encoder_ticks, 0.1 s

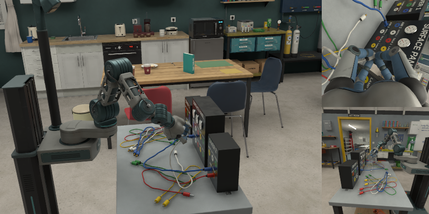R joints 11 44 27 114 -61 35 -22, 592 -122 190, 48 57 -67, 84 -9 53, 13, tips 0 -21 157, 11 0 152, 0 11 152, -22 0 157. Torso joints 589. Base. Camera 348 -1524 862, 9 93 -35, 99 -11 -3
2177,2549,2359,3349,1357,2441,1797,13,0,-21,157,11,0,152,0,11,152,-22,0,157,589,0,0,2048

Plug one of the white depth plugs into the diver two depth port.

2169,2621,2291,3437,1413,2344,1840,0,0,-6,150,1,0,147,0,2,147,1,0,145,589,0,0,2048
